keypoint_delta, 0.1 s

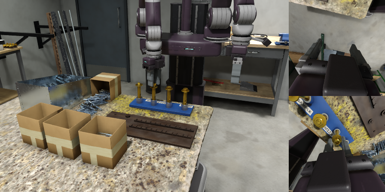R 38 379 1045, 0 100 -1, -77 0 -63, 29. L 347 294 873, 0 100 0, 37 0 93, 94. Base. Camera 509, -1 39 92, 100 2 0

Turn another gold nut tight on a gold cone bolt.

R500500500480500515519500486 L500500500 B500500500
